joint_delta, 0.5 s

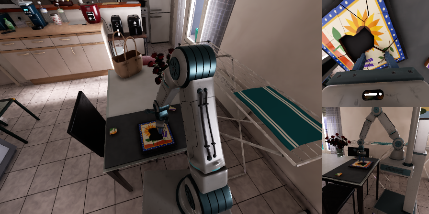R joints -13 32 6 125 -8 23 -53, 446 129 800, 0 0 -100, 98 -20 0, 57. Torso joints 479. Base. Camera 3 147 1490, 68 -3 -74, -4 -100 0

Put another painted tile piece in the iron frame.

R501503500499499498499515 B500500500
